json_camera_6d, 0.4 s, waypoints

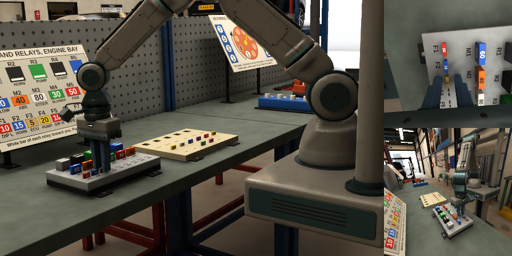R -223 93 1182, 5 97 22, -79 -10 61, 20. Base. Camera 1247, -4 -98 -22
{"arm": {"position": [-0.223, 0.093, 1.182], "rotation": [-0.612, 0.203, -0.764, -0.789, -0.099, 0.606], "gripper": 0.020}, "base": [0.000, 0.000, 0.000]}

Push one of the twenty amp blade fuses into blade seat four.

{"arm": {"position": [-0.200, 0.055, 1.210], "rotation": [-0.611, 0.202, -0.765, -0.790, -0.100, 0.605], "gripper": 0.020}, "base": [0.000, 0.000, 0.000]}
